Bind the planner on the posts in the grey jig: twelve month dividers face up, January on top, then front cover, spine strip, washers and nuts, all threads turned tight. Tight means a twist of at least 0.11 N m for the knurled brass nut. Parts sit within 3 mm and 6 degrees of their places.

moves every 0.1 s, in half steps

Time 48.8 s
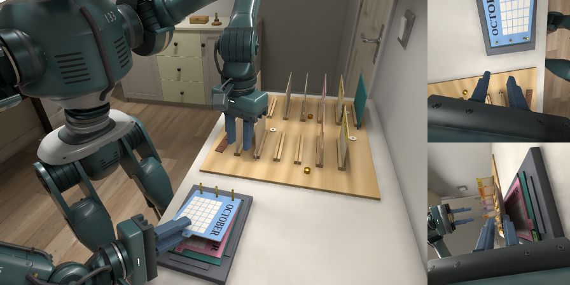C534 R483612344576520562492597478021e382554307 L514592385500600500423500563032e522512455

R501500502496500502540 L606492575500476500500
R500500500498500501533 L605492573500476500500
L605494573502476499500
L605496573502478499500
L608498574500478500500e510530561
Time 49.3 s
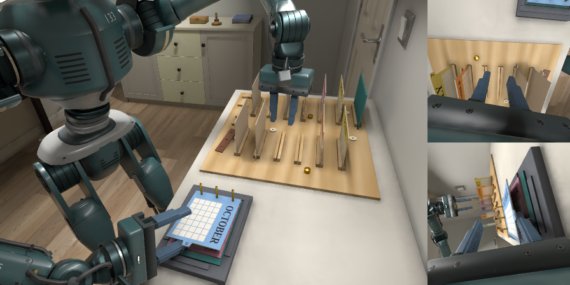C534 R483612344576522562491597477063e382553307 L541590404500600500411500545032e526515475

L605504573500480500500e508534553
L602508572502482499500
L585508561502486499500
L566504546499488498500
L540504528499492498500
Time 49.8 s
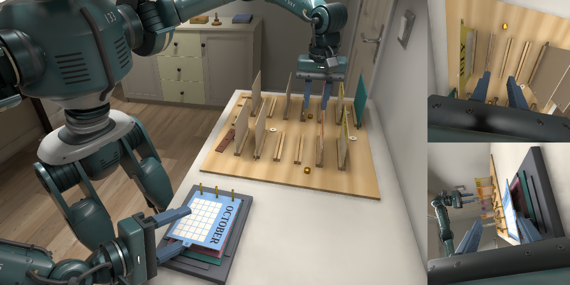C534 R483612344576522562491597477063e382553307 L565592421499600500405500531032e527522485

L517500511
R498500496 L505500502
R495500491
R489500479
R482500466
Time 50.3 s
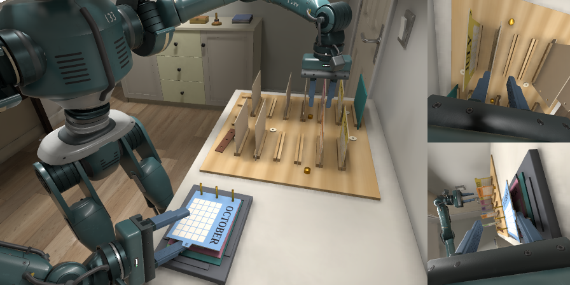C534 R481612342576522562491597477063e381553307 L567592423500600500405500530032e527522485

R475494457e487482498
R473488453500500500477
R475476457
R477468462
R482468471
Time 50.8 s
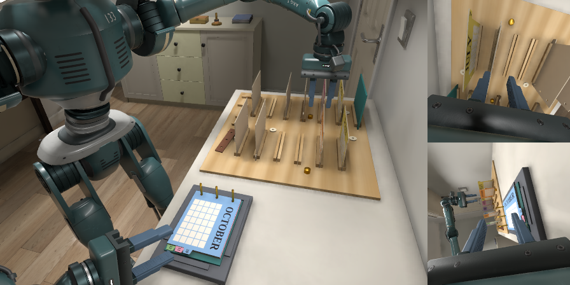C534 R476609332576522562491597477047e376548306 L567592423500600500405500530032e527522485

R488478482
R496488493
R499496498
hold
hold
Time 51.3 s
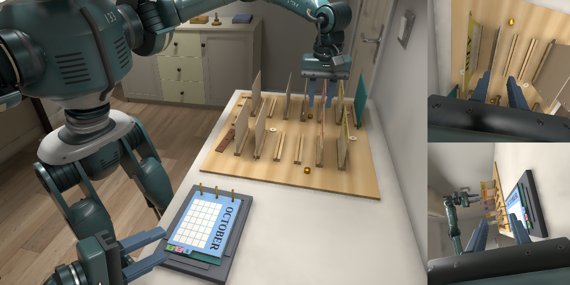C534 R474605329576522562491597477040e374546307 L567592423500600500405500530032e527522485

L504506500
L510514497
L514526497
L518536495
L515540494
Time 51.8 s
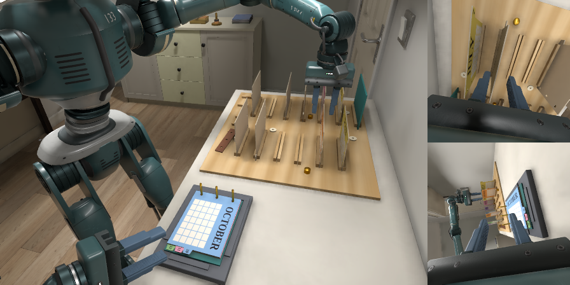C534 R474605329576522562491597477040e374546307 L570597422500600500405500530032e528524483

L510540497
L504530500e505522497
L503518501500500500468e504520500
L500508500
hold
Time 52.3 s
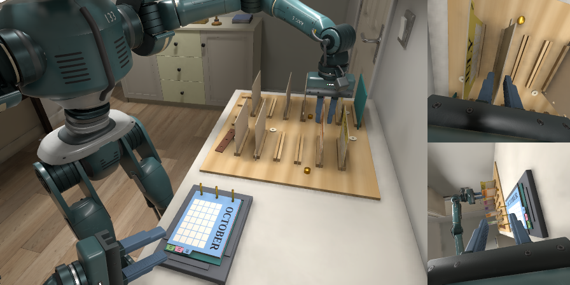C534 R474605329576522562491597477040e374546307 L571604422500600500405500530014e529529481

L500500500
hold
hold
R501498502 L500498500
R505490509497498495500 L500490500
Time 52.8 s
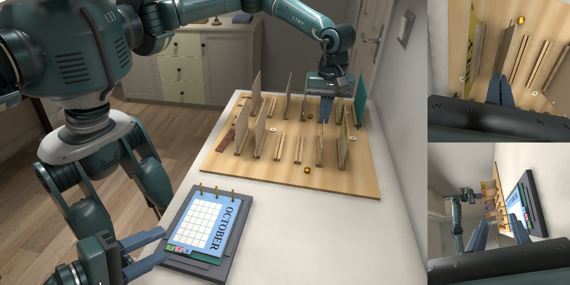C534 R474605329576522562491597477040e374546307 L571603422500600500405500530001e529529481

R507478521493496488500 L500478500
R512460539489494479500 L499454498500502504500
R516444555482492471500 L500428496498504508500
R519434565479490466500 L501404493494506514500
R521430568480490463500 L495394491494508519500
